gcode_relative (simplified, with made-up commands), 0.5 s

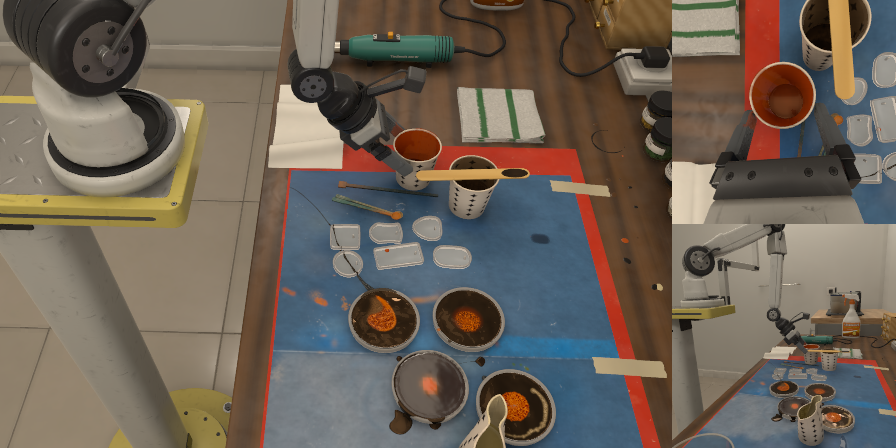R 421 206 64, 66 7 -75, 10 -99 0, 68. Camera 348 -473 728, -2 63 -78, 100 3 0

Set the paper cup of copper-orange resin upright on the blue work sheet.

G91 G1 X-22.3 Y-2.9 Z64.3
